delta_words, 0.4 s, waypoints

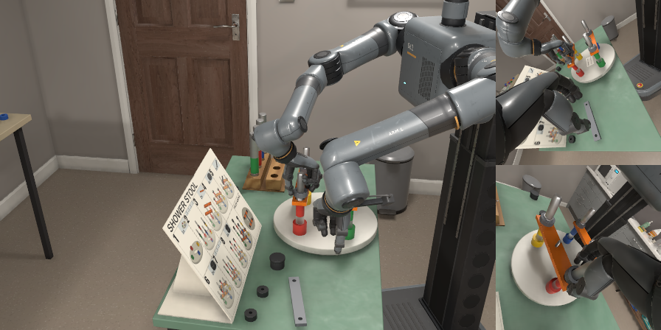R 132 737 1272, 1 100 -1, 89 -1 46, 44, tips 17 16 123, 26 77 125, 6 77 125, -13 40 67. L 176 684 951, 0 100 0, 15 0 -99, 49, tips 17 -14 123, 27 -79 125, 6 -79 125, -13 -40 67. Base. Camera 916, -1 46 89, 100 3 0

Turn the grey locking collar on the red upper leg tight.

R left 3 down 4 cw 5 close 26t500507500i500492499m500492499r500500500 L near 1 open 1t500500500i500500500m500500500r500500500 B500500500
